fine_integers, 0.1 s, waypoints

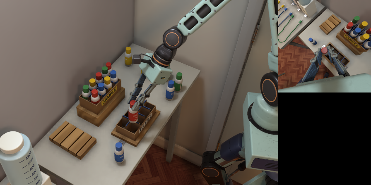R 490 -8 193, 40 29 -87, 60 -80 1, 23. Camera 373 817 1153, 8 -67 -74, -99 -15 3
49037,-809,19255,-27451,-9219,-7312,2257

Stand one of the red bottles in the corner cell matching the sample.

48853,-177,19279,-27236,-9482,-7342,1693
